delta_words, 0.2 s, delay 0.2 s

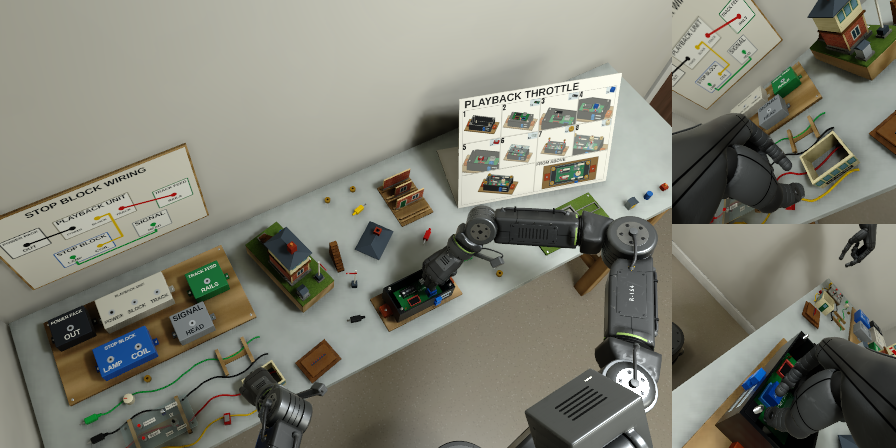R 262 1346 587, -1 100 0, -82 -1 -57, 6, tips 13 25 104, 13 50 104, 5 36 63, -8 34 56, -17 33 50. L -115 1255 311, 1 100 -3, 63 -2 -78, 8, tips 13 -25 105, 13 -54 106, 6 -37 63, -9 -34 55, -18 -32 50. Base. Camera 2256, 2 87 49, 100 -2 0

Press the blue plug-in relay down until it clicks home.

R right 1 down 15 away 1 tipaway 0 open 3t500500500i498507502m500500500r500500499l500500499 L left 1 down 1 away 1 tipaway 0 close 1t500500500i500500500m500500500r500500500l500500500 B500500500
